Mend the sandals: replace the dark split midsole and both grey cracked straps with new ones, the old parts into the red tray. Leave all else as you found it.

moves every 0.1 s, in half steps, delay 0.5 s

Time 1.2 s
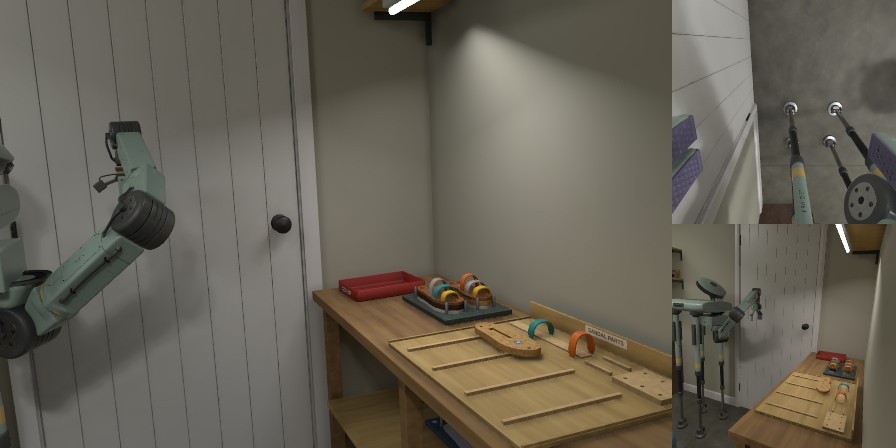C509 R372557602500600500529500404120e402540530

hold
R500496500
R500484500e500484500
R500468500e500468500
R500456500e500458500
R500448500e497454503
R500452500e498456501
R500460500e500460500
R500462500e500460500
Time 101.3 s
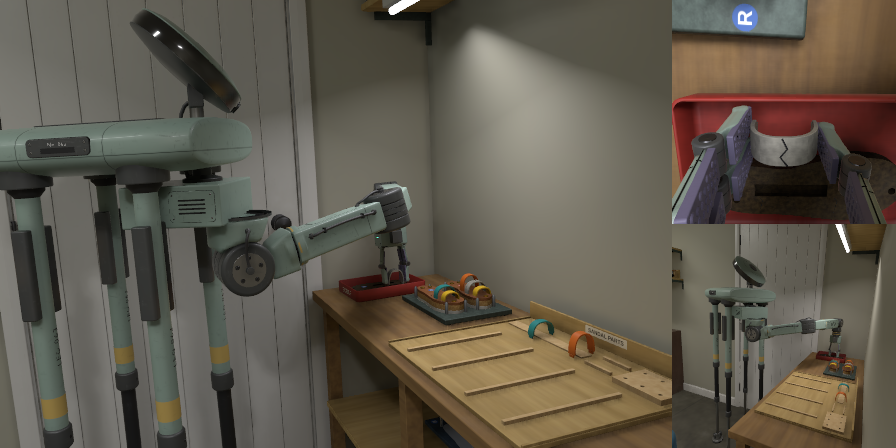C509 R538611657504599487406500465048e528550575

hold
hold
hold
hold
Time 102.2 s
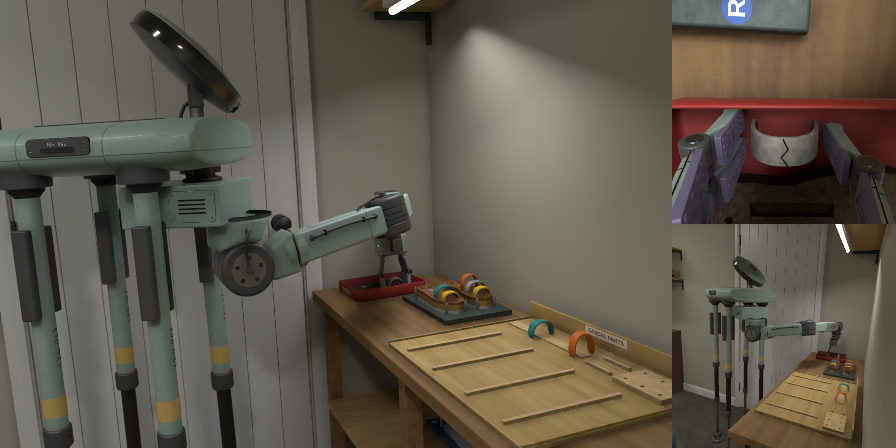C509 R538614657504599487406500465061e528551575

R547476417
R552490408
R553494404
R554494405
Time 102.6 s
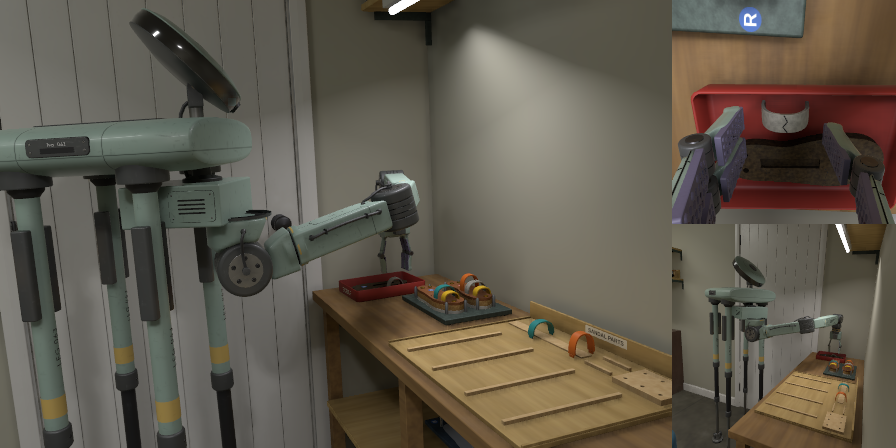C509 R540595653499600506406501465061e532544560

R554496407
R553496404
R553496402
R553496404
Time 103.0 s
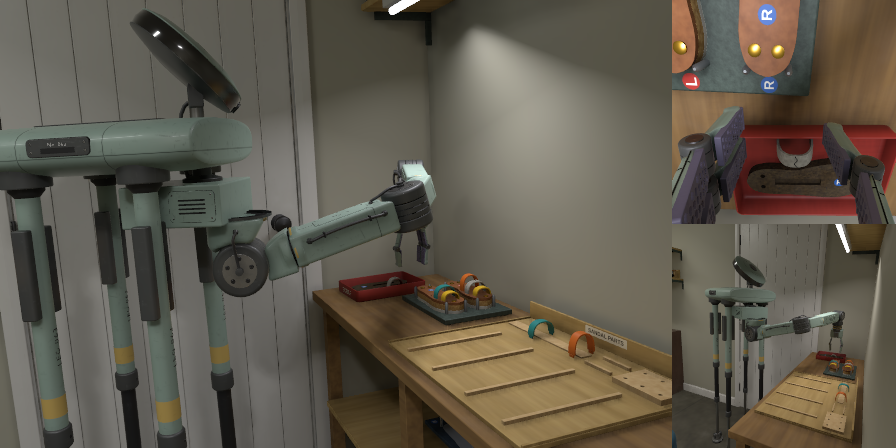C509 R551591634498600509406501466061e535543541

R554498407
R553498409
R555500409
R556502407498502499500
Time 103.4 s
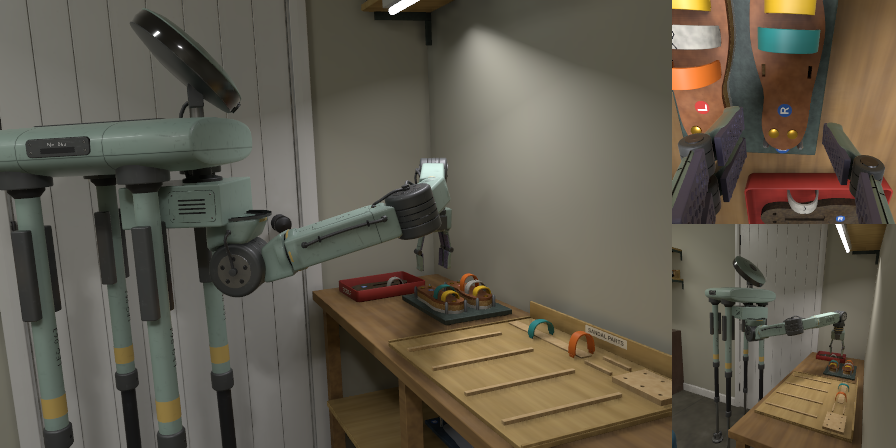C509 R563590613497600509406501466061e535543523

R557502403496506499500
R558504406496508499500
R558506408496510499500
R557508410494510498500
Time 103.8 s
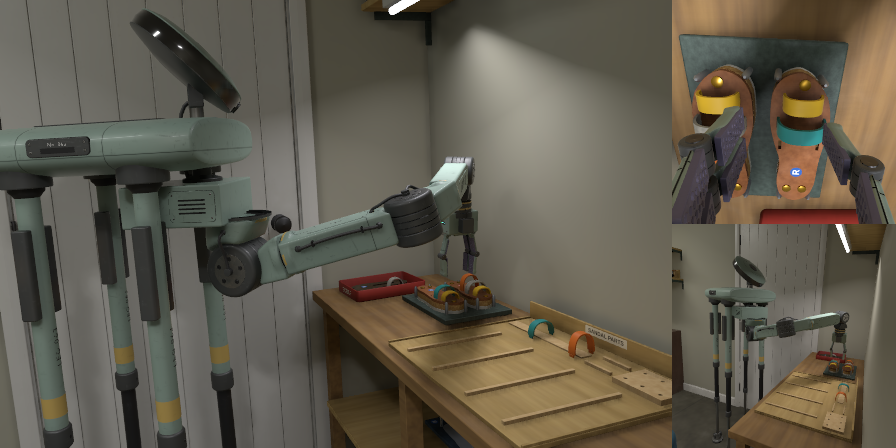C509 R575590593497600509406500466061e533545510

R560510408494510498500
R560510406494510498500
R557510410494508498500
R557510410494508498500
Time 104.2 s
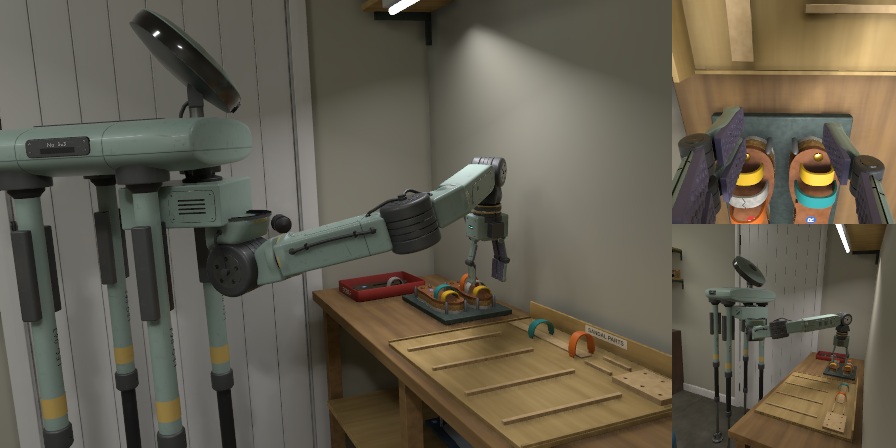C509 R587591572498600507404500471061e530546501

R557512412495510497500
R552516406497508497500
R546520405498506499500
R539528403
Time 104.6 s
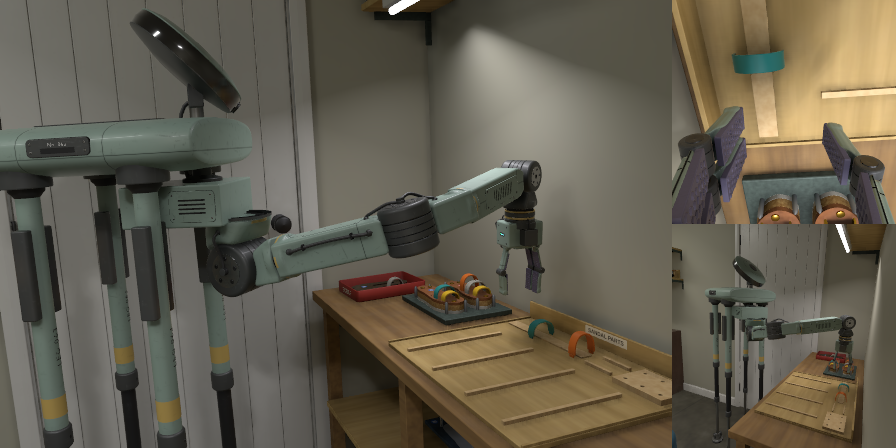C509 R600593552499600503402500478061e529547498

R531530409499500498500
R516520440
R505506483
hold
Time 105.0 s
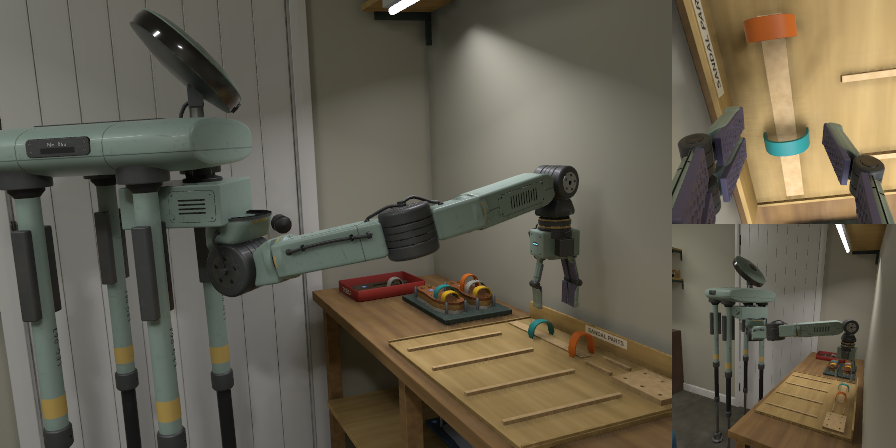C509 R612596532499600501401500484061e529549497

hold
hold
hold
hold
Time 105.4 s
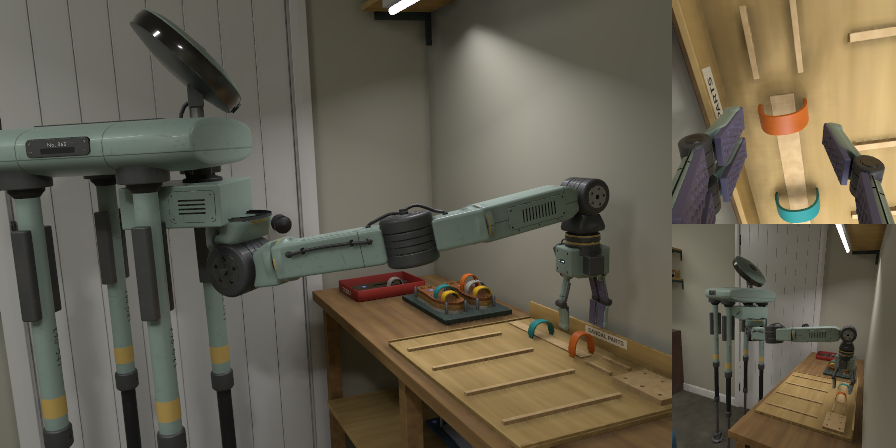C509 R616600519500600501401500484061e529551495

R501498502
hold
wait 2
R498518499499486502500
R498534499498474501500
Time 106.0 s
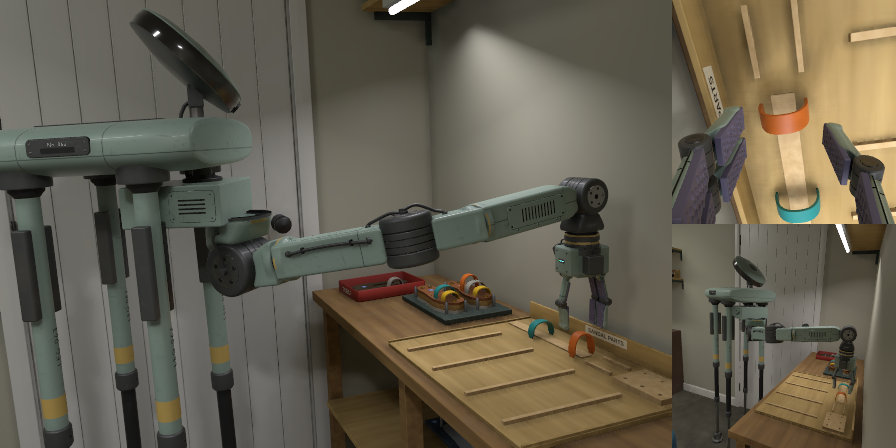C509 R616600519500600501401500484061e529551496

R498536501498480499500
R498528499500490500500
R500524500
R501524498
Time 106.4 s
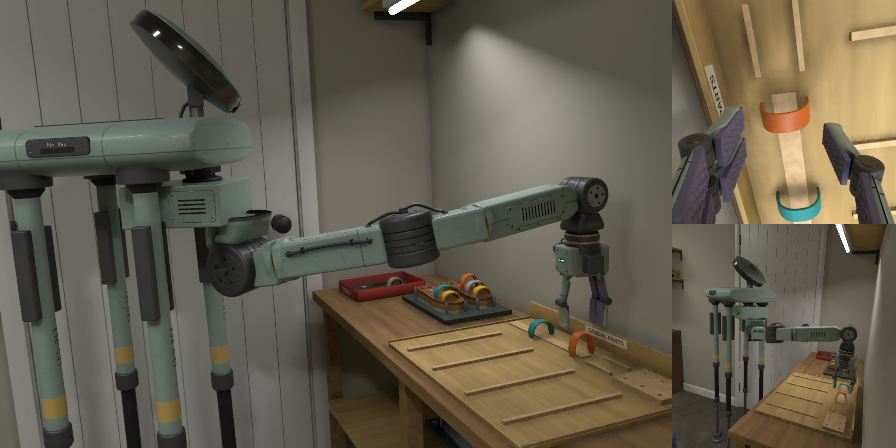C509 R616601519500600500402500480061e529552496

R500524500
R500522500
R500514500
hold
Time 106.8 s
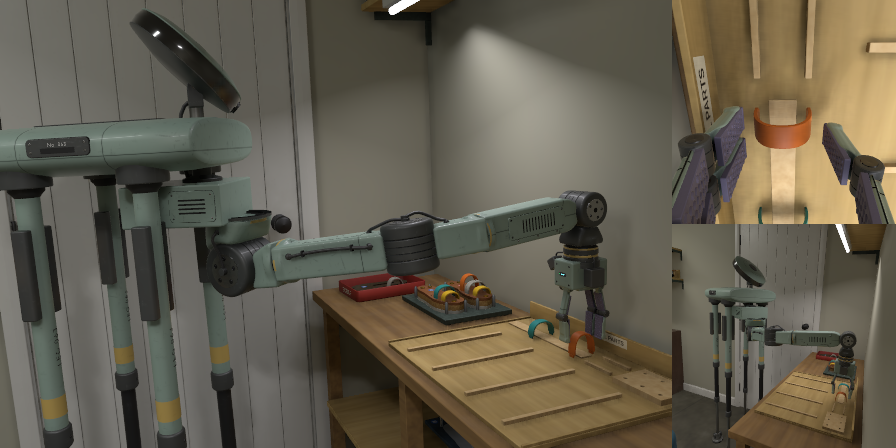C509 R615608519500600500405500470061e529555495

hold
R500498500500500500476
hold
hold
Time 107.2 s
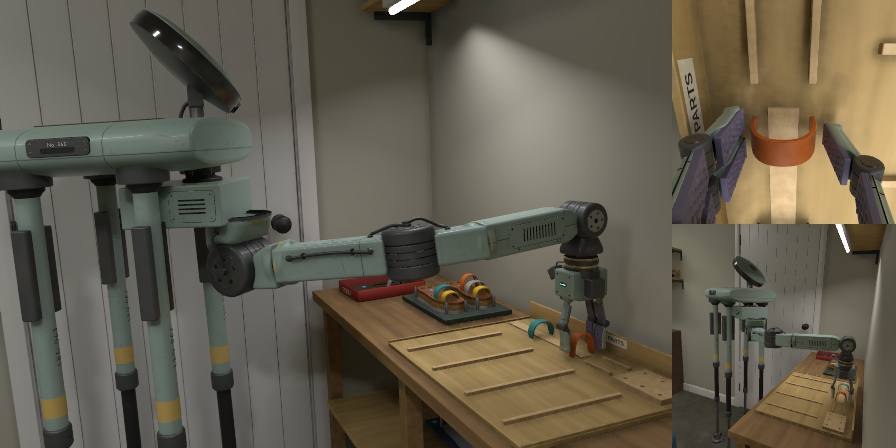C509 R615613519500600500405499470061e529557494

hold
hold
hold
hold
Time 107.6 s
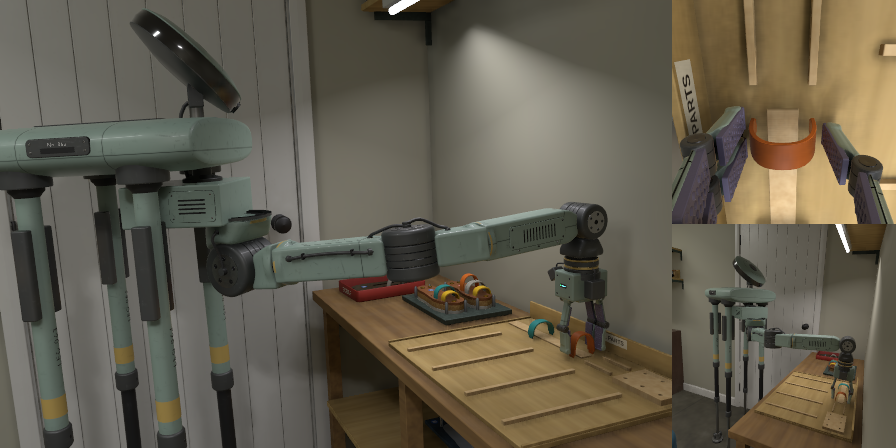C509 R615612519500600500405500470053e529557494

hold
hold
hold
R500456500
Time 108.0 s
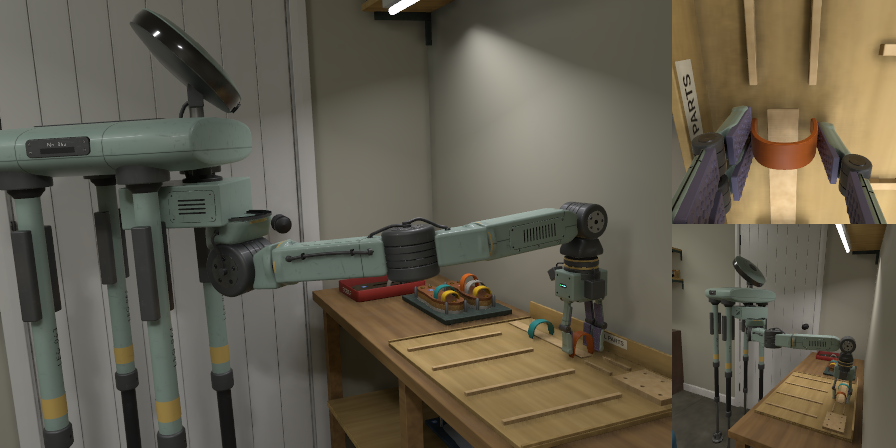C509 R615612519500600500405500470049e529557494

R497416505
R483408526
R466432549
R453460566
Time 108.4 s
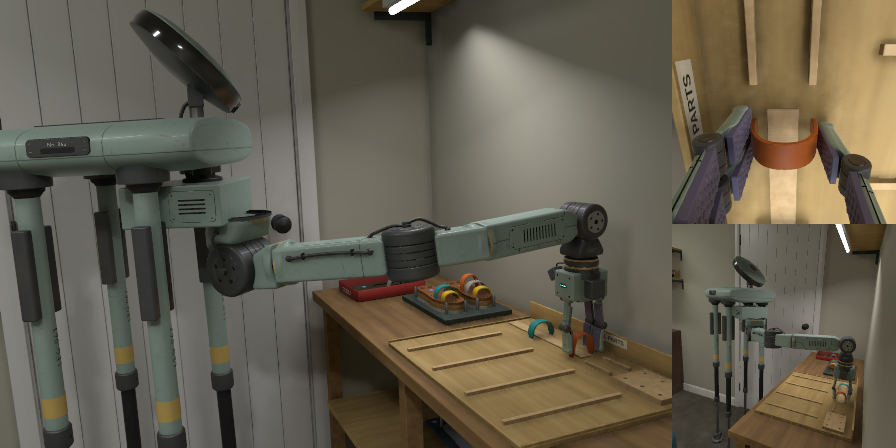C509 R615612519500600500405500470048e529557494

R446482579
R442494586
R442496586e497504495
R441496588e501502502
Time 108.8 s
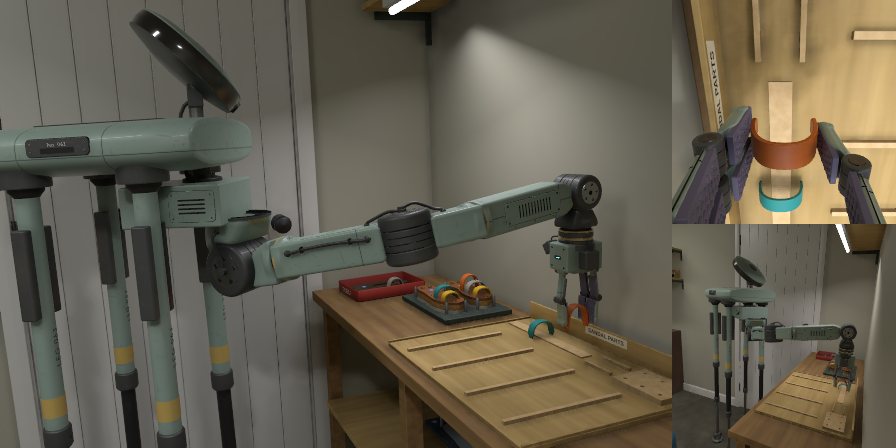C509 R612595525500600500405500470048e528548494

R442496586
R441494590
R441494588
R442494584
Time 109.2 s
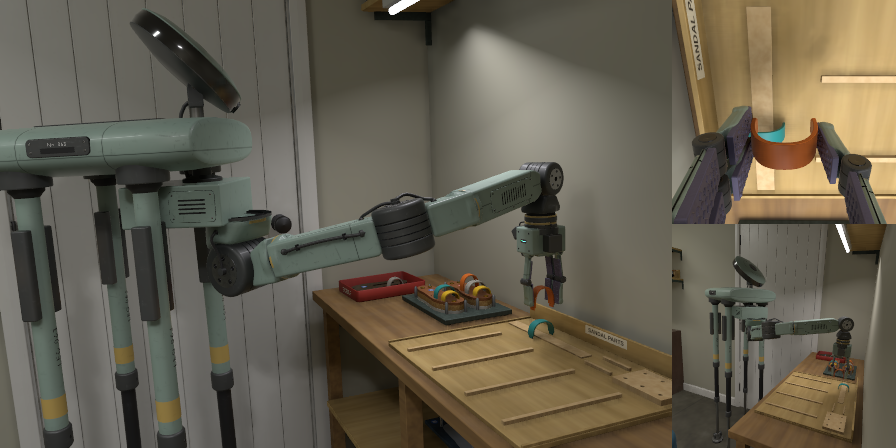C509 R599593543500600499405500470048e526546492

R439494587
R444494584
R446496587
R451498590
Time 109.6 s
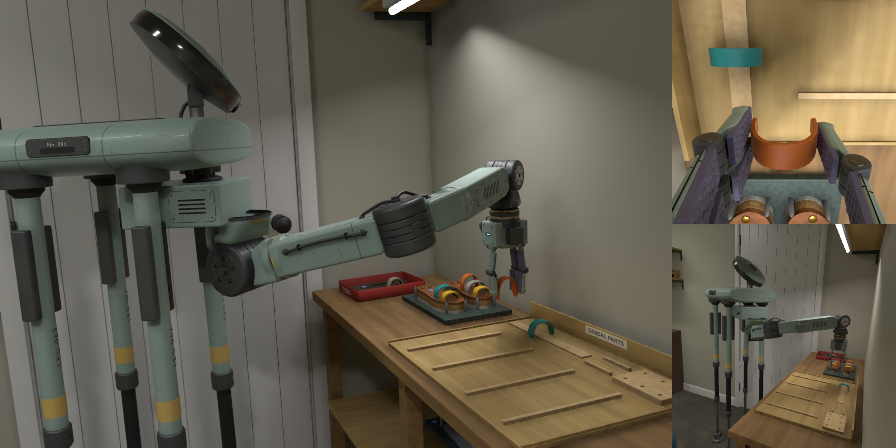C509 R587591561500600499405500470048e527545495

R456500594
R462504595
R466508595
R470522589
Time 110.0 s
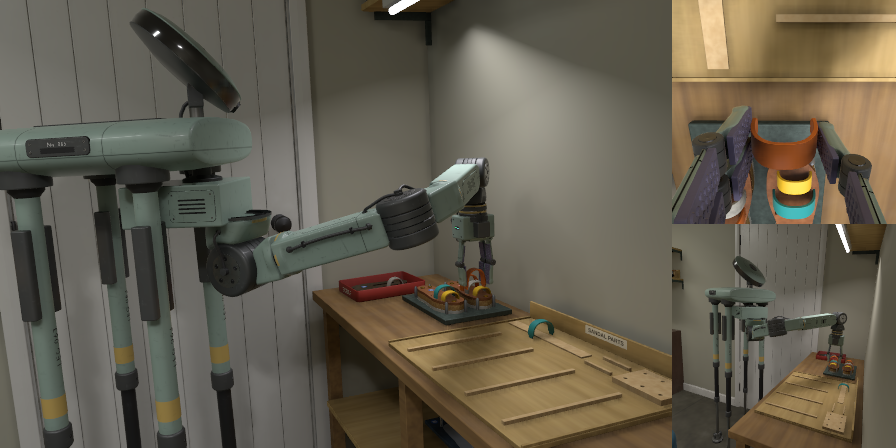C509 R574590580500600499405500470048e530542503

R475534578
R488524544
R496508514
hold
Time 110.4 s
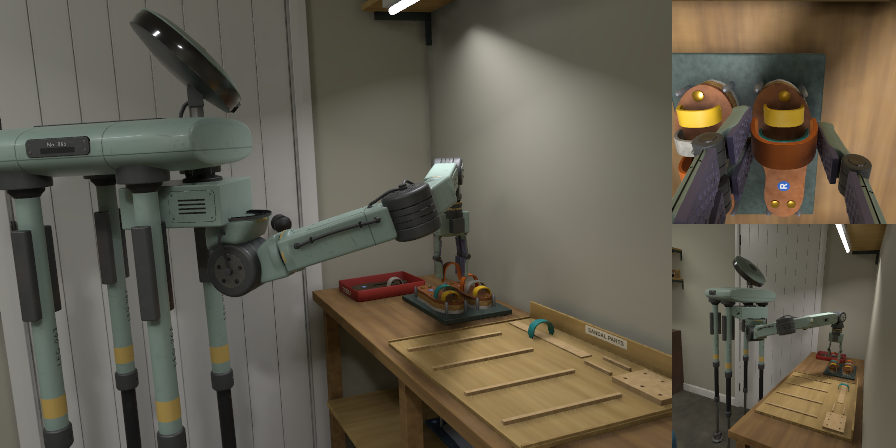C509 R566591600499600499405499470048e534541517

hold
R500512500
R501526498
R502530499
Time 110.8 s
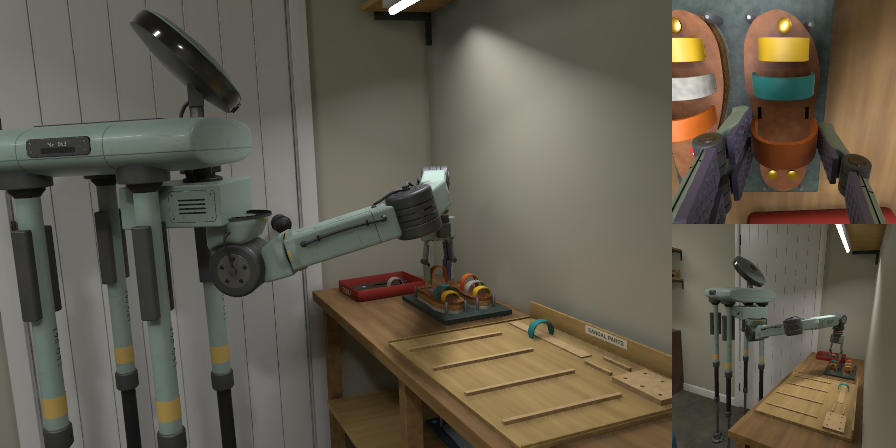C509 R562596611500600499405499470048e536543526

R502528501501500498500
R500520500
R500514500
R500510500
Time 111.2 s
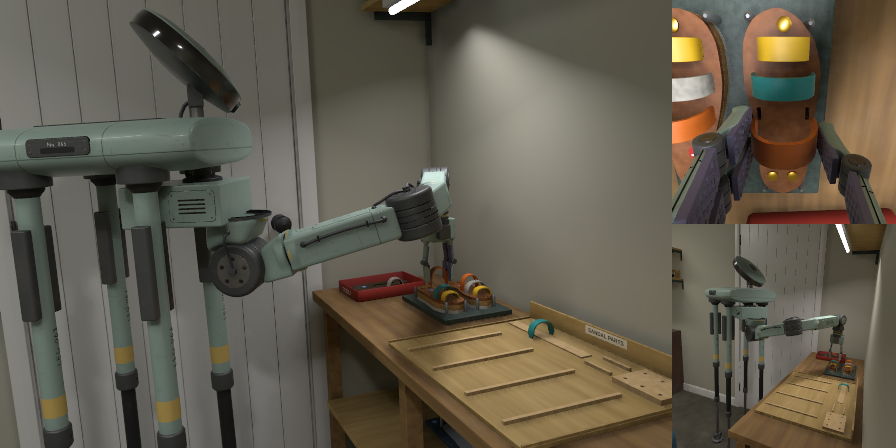C509 R562598611500600500405499470048e536545525

R500510500
R501512498
R501512498
R501518498
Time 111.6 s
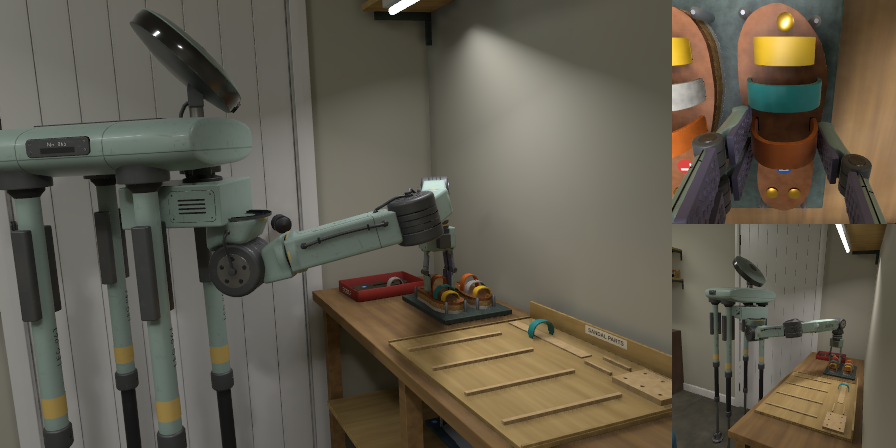C509 R562603611500600500405500470048e536547525

R500524500
R501528498
R501532498
R501534498
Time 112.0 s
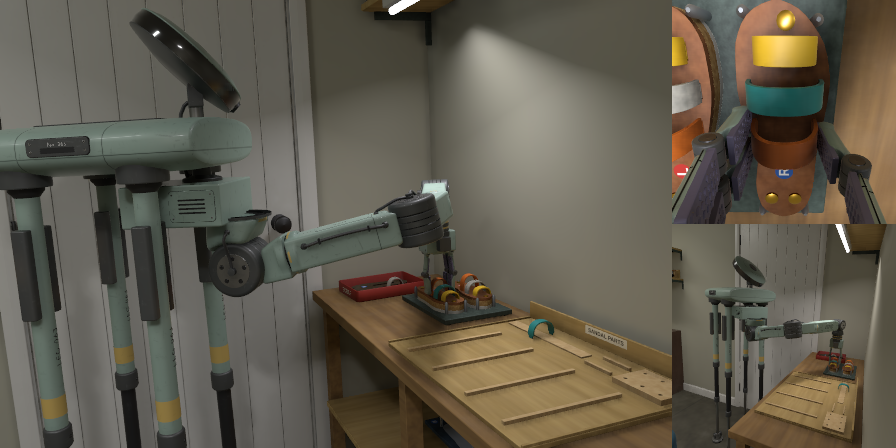C509 R562604611501600500405501470048e536547524

R501534498499500502500
hold
hold
R501524498499500502500
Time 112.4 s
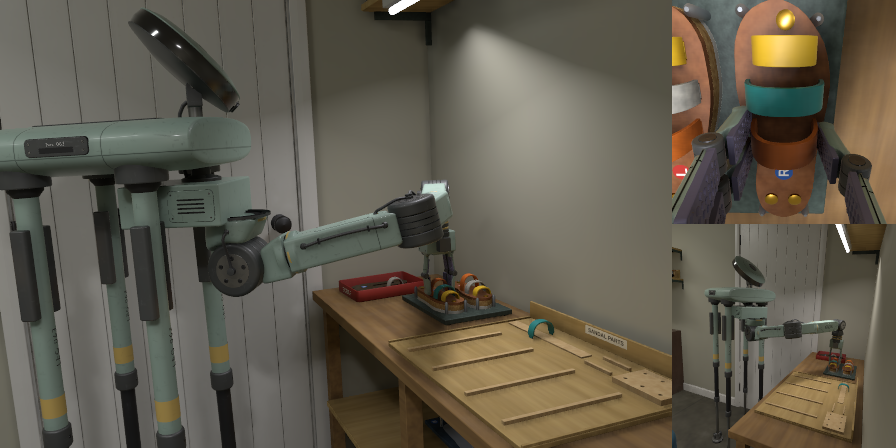C509 R562605611501600500405501470048e537548525

R501516498
R500508500500500500500
R500500500500500500512
R500498500
hold
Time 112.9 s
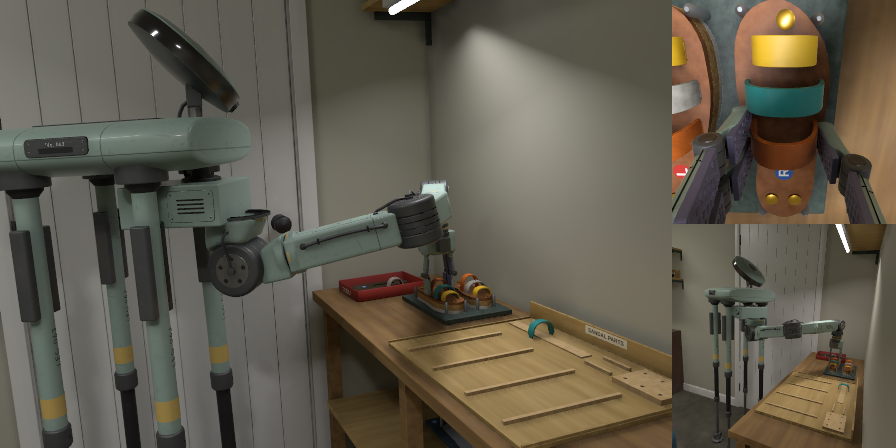C509 R562605611501600501405501470048e536548524

hold
hold
hold
R506456500
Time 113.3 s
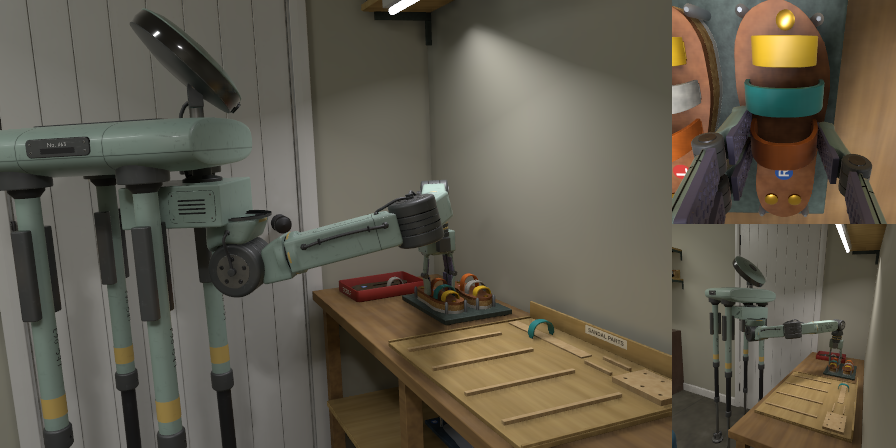C509 R562605611501600501405501470054e536548524

R516418500500500500509
R547430504
R581468507
R601492509499500502500
R597502507
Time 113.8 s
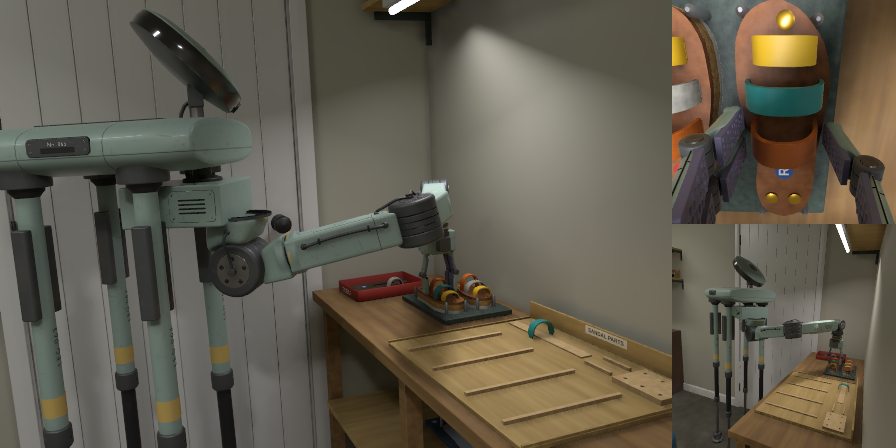C509 R562604611501600501405501470061e536546524

R561504504
R522504502
hold
R501500498
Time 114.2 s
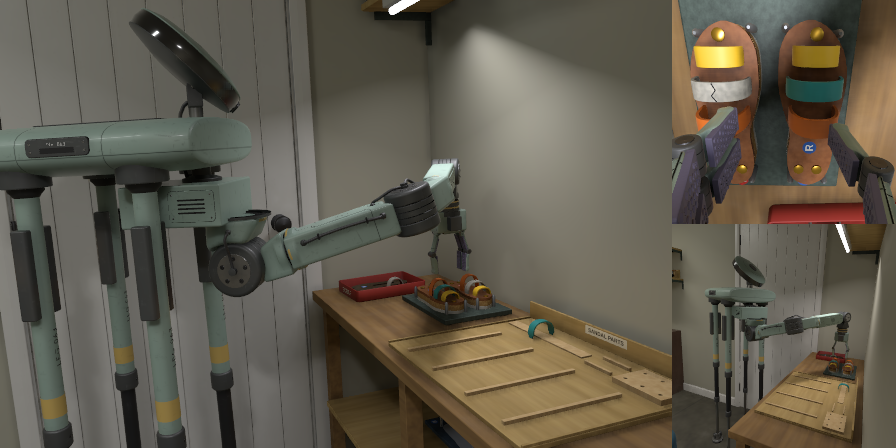C509 R575591612500600501405500470070e536543533

hold
hold
R505530491498502499500
R507556483
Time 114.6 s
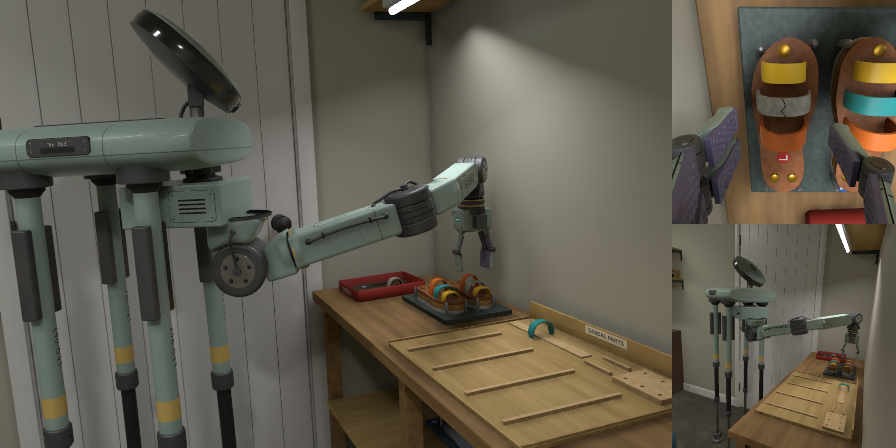C509 R586591613500600501405500470070e536544538

R506554487
R501534496
R498528499
R500528500
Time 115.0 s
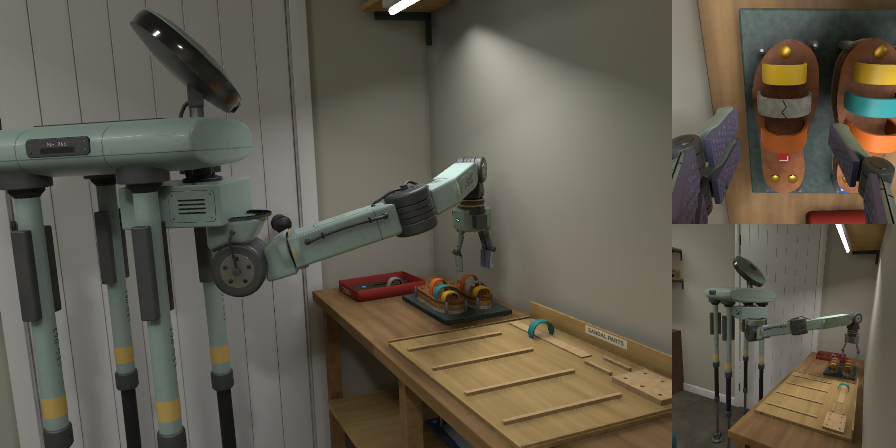C509 R586592613500600501405501470070e536545537

R500518500
R500506500
hold
R500500500499500502472
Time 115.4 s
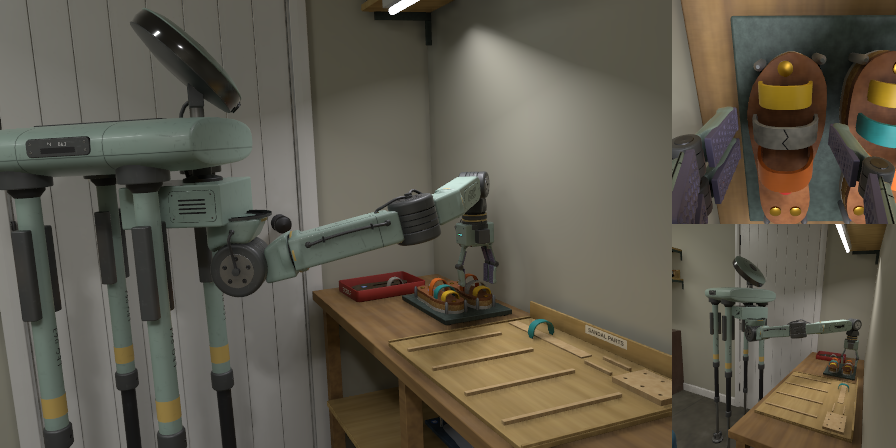C509 R587602610500600500404500471070e537549535

hold
hold
hold
hold
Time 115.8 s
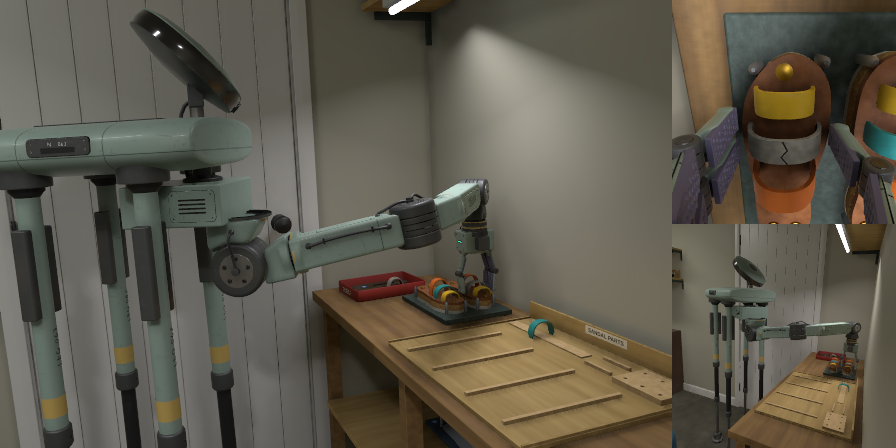C509 R587605610500600500404500471070e537550535

hold
hold
hold
hold
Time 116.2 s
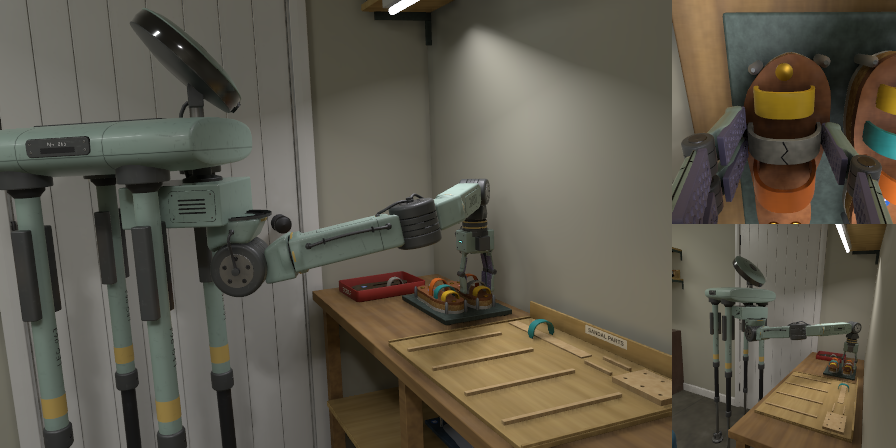C509 R587605610500600500404499471055e538550535

hold
R500504500497500497500
R499508502491500495500
R499510502485500496500
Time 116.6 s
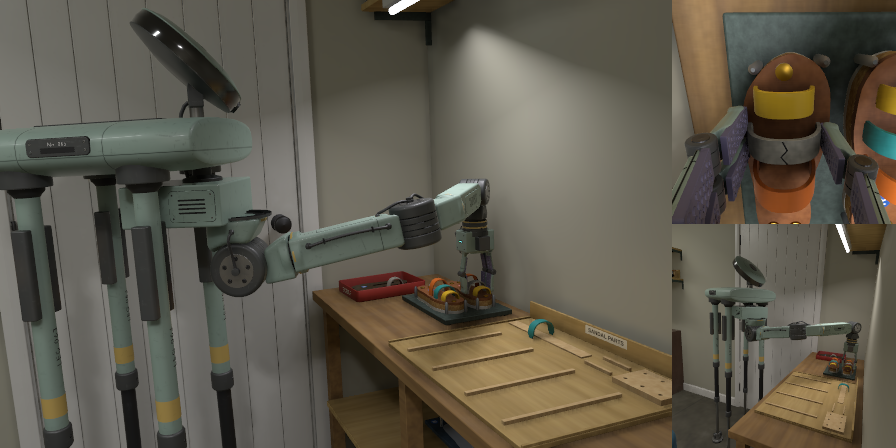C509 R587605610500600500404499471055e538550535

R499510502483500495500
R499510504483500493500
R499510504483500495500
R499510502486500496500
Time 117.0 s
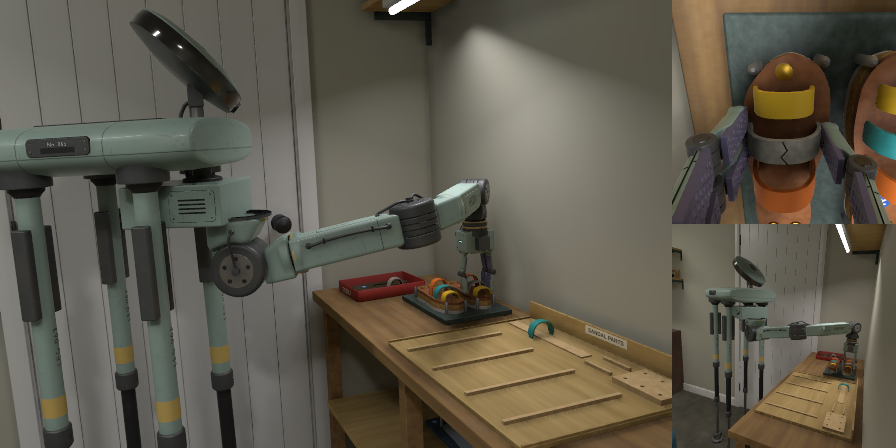C509 R587605610501600498404500471054e537550536

hold
hold
R502506501507500504500
R502500499513500506500
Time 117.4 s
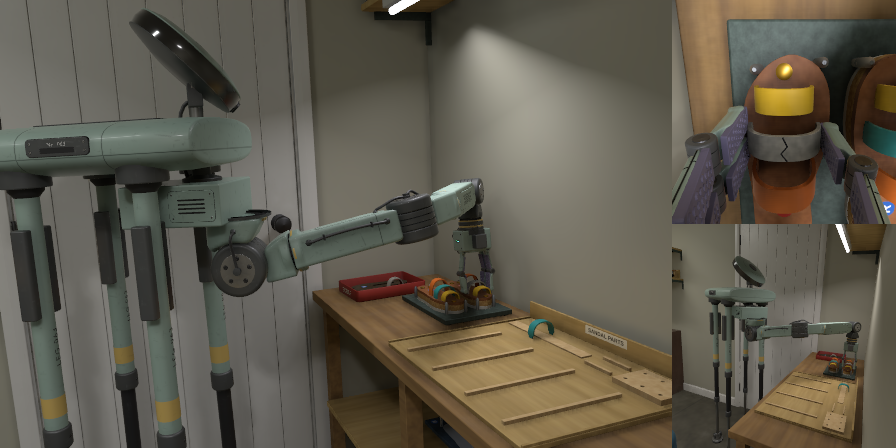C509 R586605611504599488404500471054e537548542

R501494498
R499480498505500503500
R498442499510500503500
R494414500515500504500
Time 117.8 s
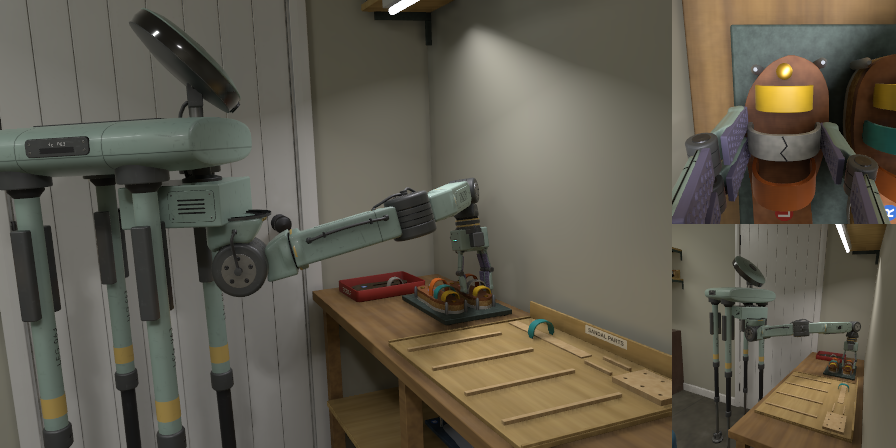C509 R586605611506599484404501471054e537548543

R459426514512500503500
R424462529
R405492539498498501500
R400504540496496501500
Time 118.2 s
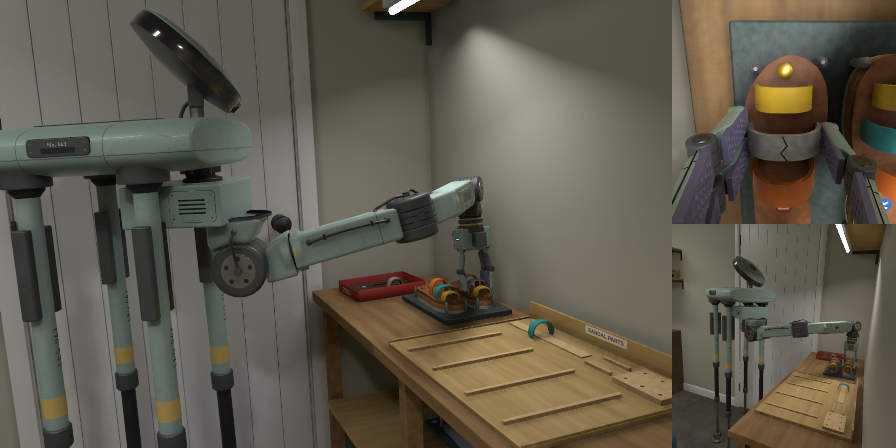C509 R586602611503600491404500470054e536546539

R396508540496498501500
R396508540494498500500
R398508541494498498500
R400508541494498498500
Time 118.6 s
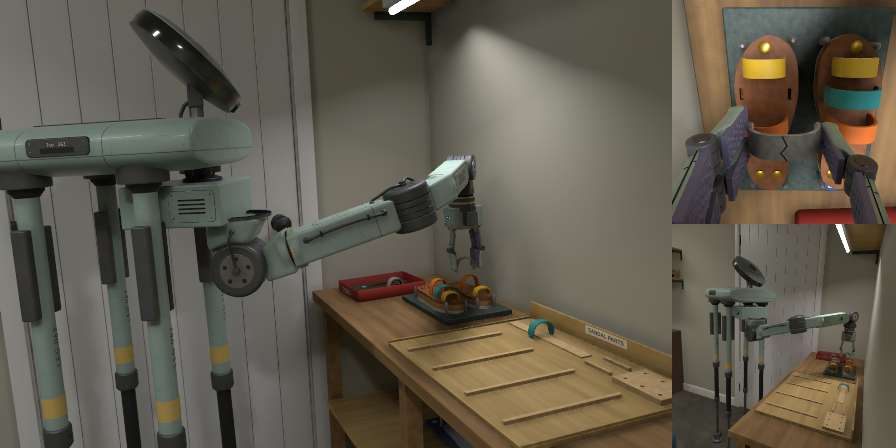C509 R575589615502600497405501470054e535541536

R399510543496498501500
R403512546496498501500
R414522558496498499500
R425532571
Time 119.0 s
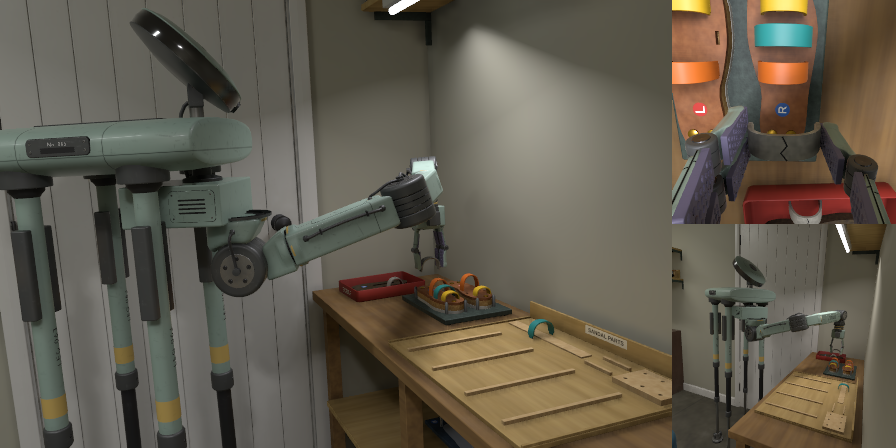C509 R553590623503600493405500468054e534538540

R443544582
R462546579500500500500
R480532553
R493512519
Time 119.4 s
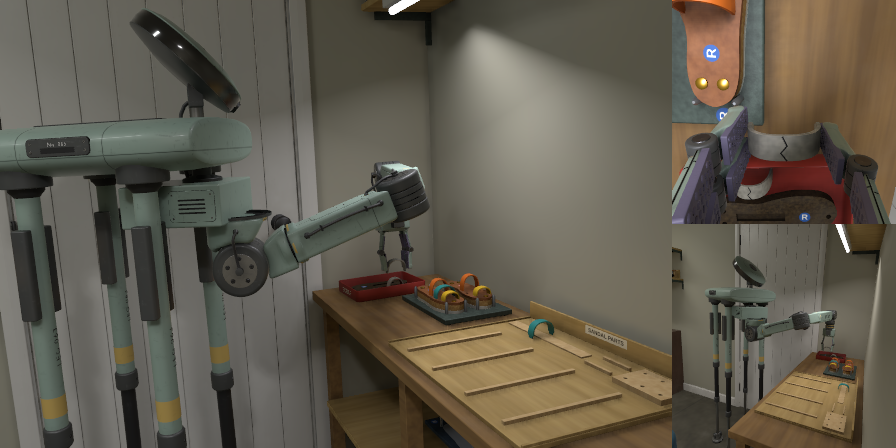C509 R532593633504599490406500467054e532537551

hold
hold
R502500501
hold
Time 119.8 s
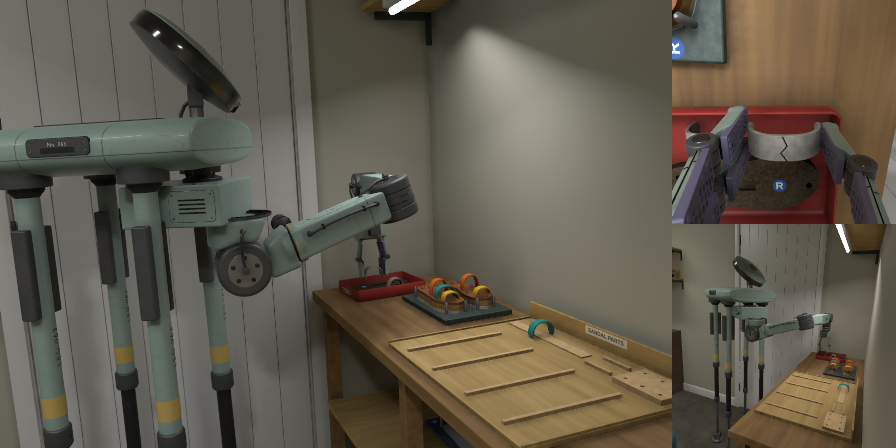C509 R520602650504599488406499466054e529542568

R500510500500498500500
R499530504
R500546506500498500500
R499548504
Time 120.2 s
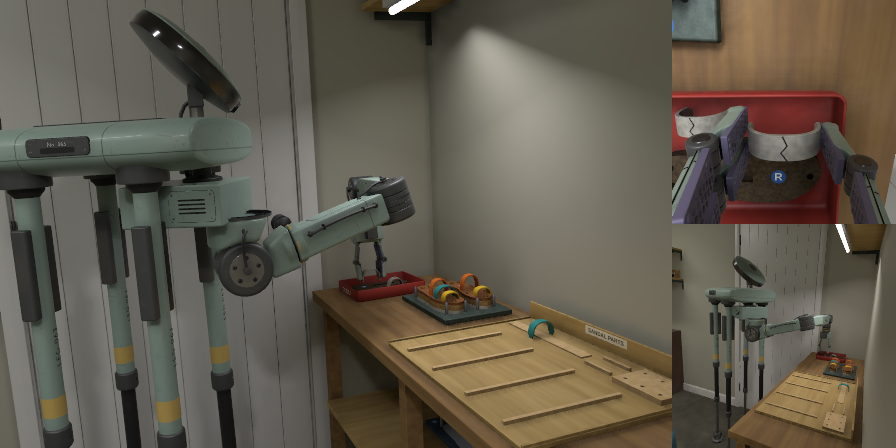C509 R520602650504599489406500467054e529542567

R500540500
R500526500
R500510500502500501512
hold
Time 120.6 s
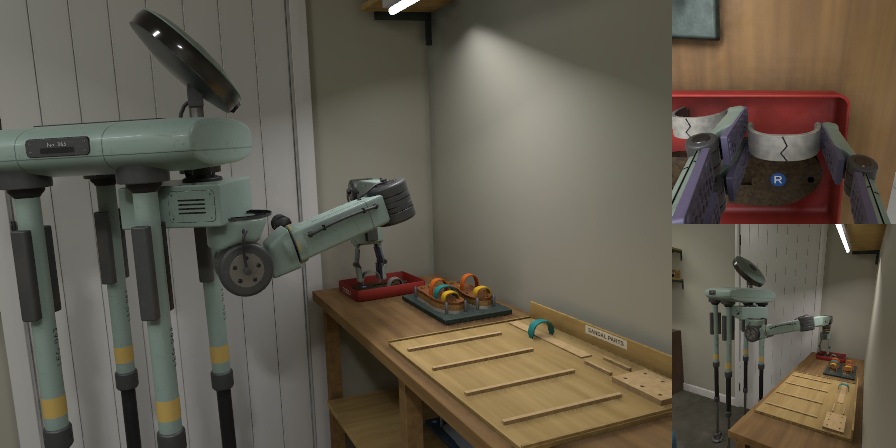C509 R520607651504599489406500466054e529545568

R500500500500500500500
R500500500
hold
hold
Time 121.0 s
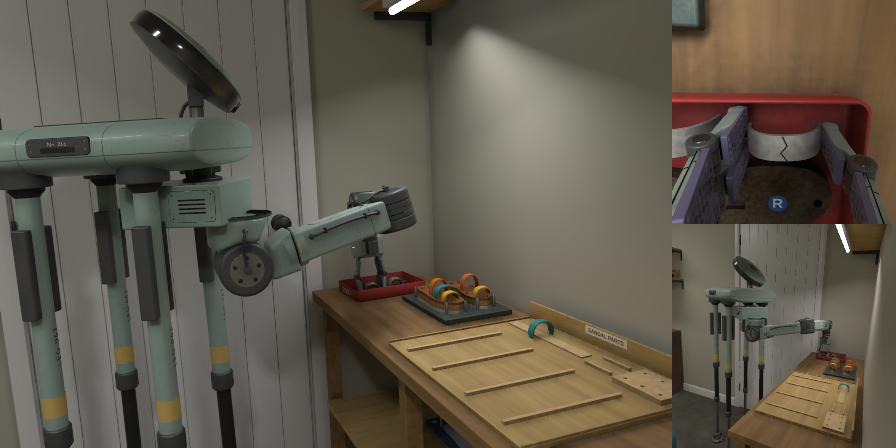C509 R520614651504599489406500465055e530548568

R500454500511500505500
R502410499523500508500
R515398483527500509500
R528416466523500508500
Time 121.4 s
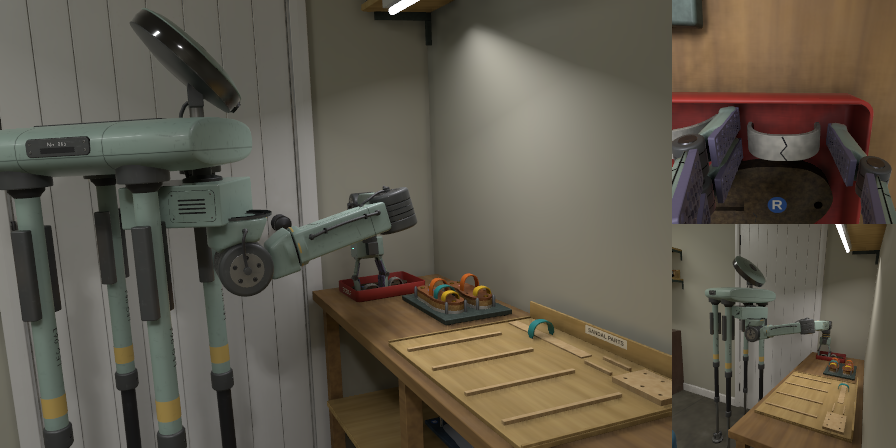C509 R520614651504599489406500465067e530548568

R550446445513500506500
R563472426
R570490415
R570494415e509512420
